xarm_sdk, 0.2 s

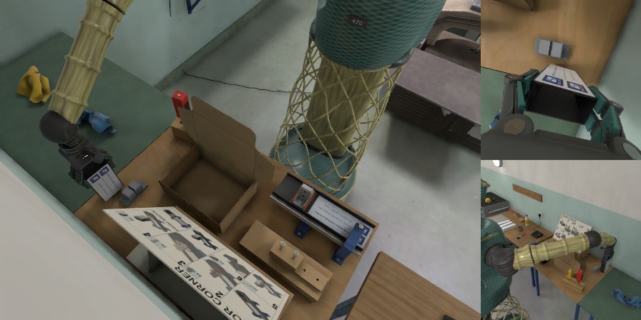R 917 -517 148, -1 0 -100, 99 -15 -1, 84. Base. Camera 1102 125 988, -46 -27 -84, -51 86 0
arm.set_servo_cartesian([916.6, -517.2, 147.6, -179.6, -0.2, 81.4])
arm.set_gripper_position(636)
base.move(0.0, 0.0, 0.0)

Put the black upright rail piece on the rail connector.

arm.set_servo_cartesian([908.1, -508.8, 182.7, -179.6, -0.2, 81.9])
arm.set_gripper_position(562)
base.move(0.1, 0.0, 0.0)
